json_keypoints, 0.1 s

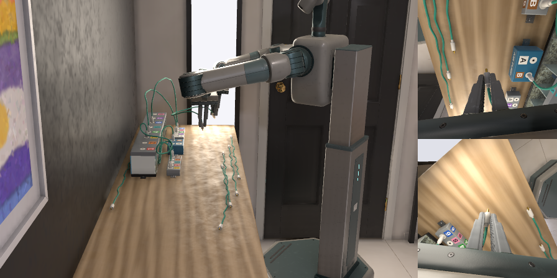R 704 -141 112, 2 20 -98, -99 12 0, 12. L 546 206 152, 19 -19 -96, 71 70 0, 12. Base. Camera -860 2262 827, 53 -80 -29, -83 -56 1
{"right": {"points": [701.1, -164.3, 229.8, 720.1, -142.6, 112.2, 688.0, -138.7, 112.2]}, "left": {"points": [523.0, 229.4, 267.6, 557.8, 217.7, 152.3, 534.7, 195.1, 152.1]}, "base": [0.0, 0.0, 0.000]}

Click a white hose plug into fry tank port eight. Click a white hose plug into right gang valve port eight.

{"right": {"points": [713.6, -144.7, 220.2, 735.0, -107.5, 107.7, 715.7, -102.2, 107.6]}, "left": {"points": [533.1, 209.3, 267.6, 578.2, 190.2, 157.6, 566.6, 173.6, 157.6]}, "base": [0.0, -0.1, 0.000]}
